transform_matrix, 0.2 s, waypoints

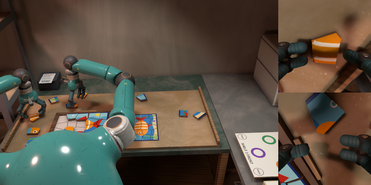R 608 -144 60, 0 2 -100, 78 -63 -1, 43, tips 0 -30 130, 12 29 131, -12 30 131. L 603 87 42, 0 -1 -100, -11 99 -1, 51, tips 0 36 136, 12 -32 132, -12 -32 133. Base. Camera -664 -50 900, 79 -28 -55, -36 -93 -4
right matrix: 0.627 0.779 0.005 0.608 0.779 -0.627 0.016 -0.144 0.015 -0.006 -1.000 0.060; gripper: 0.043; thumb: 0.000 -0.030 0.130; index: 0.012 0.029 0.131; middle: -0.012 0.030 0.131
left matrix: -0.994 -0.106 -0.001 0.603 -0.106 0.994 -0.009 0.087 0.002 -0.009 -1.000 0.042; gripper: 0.051; thumb: 0.000 0.036 0.136; index: 0.012 -0.032 0.132; middle: -0.012 -0.032 0.133
base: 0.000 0.000 0.000

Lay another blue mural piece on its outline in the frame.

right matrix: 0.686 0.728 0.014 0.658 0.727 -0.686 0.012 -0.165 0.019 0.002 -1.000 0.060; index: 0.012 0.030 0.131
left matrix: -0.994 -0.106 -0.001 0.603 -0.106 0.994 -0.010 0.087 0.002 -0.010 -1.000 0.042; gripper: 0.048; thumb: 0.000 0.032 0.131; index: 0.012 -0.032 0.131; middle: -0.012 -0.033 0.133
